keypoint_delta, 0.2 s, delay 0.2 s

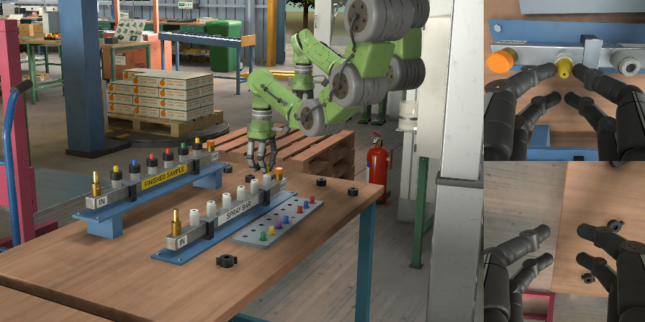R 209 429 2232, 0 100 0, -35 0 -94, 28, tips 18 -22 147, 18 21 147, -18 21 147, -18 -21 147. L 61 522 1905, 0 100 0, -50 0 -87, 16, tips 18 15 146, 18 -16 146, -18 -11 146, -18 8 147. Base. Camera 633, 0 26 97, 100 0 0

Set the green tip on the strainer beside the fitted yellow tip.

R500500500502500504498500496t500500500i500500500m500500500r500500500 L501499500493500489507499512t500507500i500494500m500488500r500514500 B500500500
